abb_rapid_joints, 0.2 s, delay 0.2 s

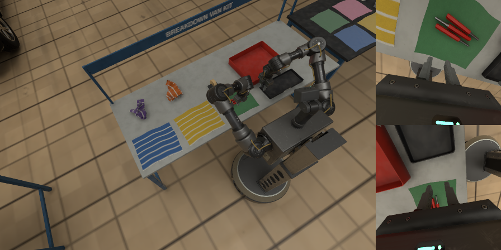R joints 123 23 -112 117 -70 23 92, 463 -165 132, 0 0 -100, -100 2 0, 30. L joints 123 12 -109 116 -61 21 24, 444 60 132, 4 -7 -100, 16 -98 8, 30. Torso joints 605. Base. Camera -134 696 1407, 43 -15 -89, -48 -87 -9
T_ROB_R: MoveAbsJ [122.7,23.5,-111.7,116.6,-69.6,23.2,92.5], vmax, fine, tool0;
T_ROB_R: g_MoveTo 30.1;
T_ROB_L: MoveAbsJ [123.3,11.8,-109.5,115.8,-60.8,21.0,24.4], vmax, fine, tool0;
T_ROB_L: g_MoveTo 29.9;
Set_torso [604.7];
Set_base [0.0,0.0,0.0];

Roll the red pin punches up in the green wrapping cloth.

T_ROB_R: MoveAbsJ [121.0,19.4,-112.7,107.3,-70.2,24.3,87.2], vmax, fine, tool0;
T_ROB_L: MoveAbsJ [122.0,9.2,-109.9,108.6,-64.3,23.8,36.2], vmax, fine, tool0;
